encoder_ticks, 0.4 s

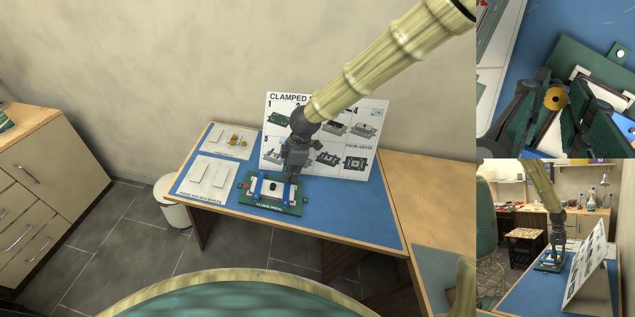R joints 143 17 16 125 -50 -31 142, 596 -186 65, 0 0 -100, -100 7 0, 23. Torso joints 554. Base. Head 0 46. Camera 131 -1 624, 70 0 -72, 0 -100 0
3672,2245,2227,3470,1479,1700,3667,23,554,0,0,2048,2048,2568

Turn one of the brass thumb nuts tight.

3680,2214,2207,3470,1528,1722,3774,13,553,0,0,2048,2048,2568
